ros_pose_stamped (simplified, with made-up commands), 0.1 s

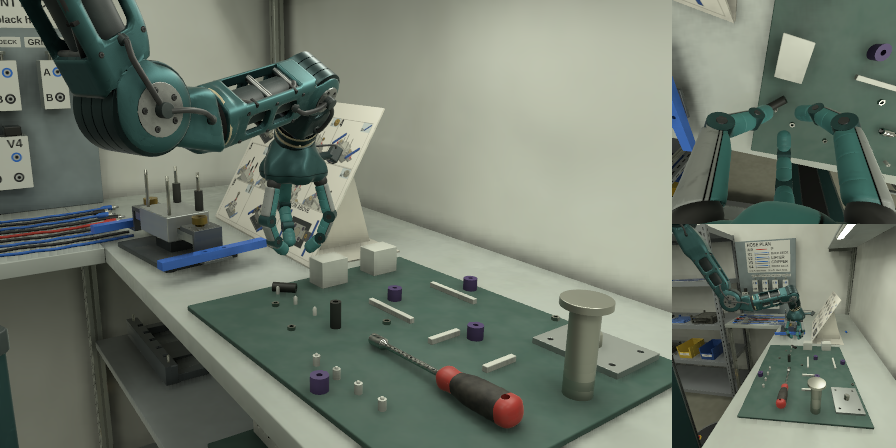R 502 -138 88, 0 1 -100, -84 -54 0, 31, tips 0 -24 153, 21 12 152, -20 12 152. Base. Camera -393 -400 361, 94 21 -26, 22 -98 0
pose: {position: {x: 0.5020, y: -0.1380, z: 0.0878}, orientation: {x: -0.876, y: 0.481, z: 0.002, w: 0.003}}
gripper: {position: 0.0308}
thumb: {thumb_x: 0.0000, thumb_y: -0.0239, thumb_z: 0.1527}
index: {index_x: 0.0205, index_y: 0.0118, index_z: 0.1524}
middle: {middle_x: -0.0203, middle_y: 0.0117, middle_z: 0.1520}
base: {forward: 0.0000, left: 0.0000, turn_left: 0.000}

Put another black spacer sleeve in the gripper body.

pose: {position: {x: 0.5020, y: -0.1378, z: 0.0819}, orientation: {x: -0.876, y: 0.483, z: 0.001, w: 0.003}}
gripper: {position: 0.0309}
thumb: {thumb_x: 0.0000, thumb_y: -0.0232, thumb_z: 0.1530}
index: {index_x: 0.0200, index_y: 0.0115, index_z: 0.1524}
middle: {middle_x: -0.0202, middle_y: 0.0122, middle_z: 0.1520}
base: {forward: 0.0000, left: 0.0000, turn_left: -0.001}
